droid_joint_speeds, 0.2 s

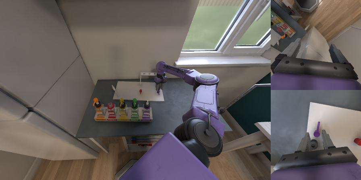R joints 97 77 67 70 -47 -105 46, 437 -581 59, -20 7 -98, 35 94 -1, 40. L joints 170 38 49 85 28 -153 100, 379 249 534, 0 0 -100, 0 100 0, 94. Torso joints 712. Base. Head -38 46. Camera 114 -50 649, 55 -43 -72, -61 -79 0

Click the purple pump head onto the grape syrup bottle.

[-0.09, -0.03, -0.03, -0.02, -0.04, 0.16, -0.08, 0.58, 0.00, 0.00, 0.00, 0.00, 0.00, 0.00, 0.00, 0.00, 0.000, 0.000, 0.000, 0.00, 0.00, 0.00]
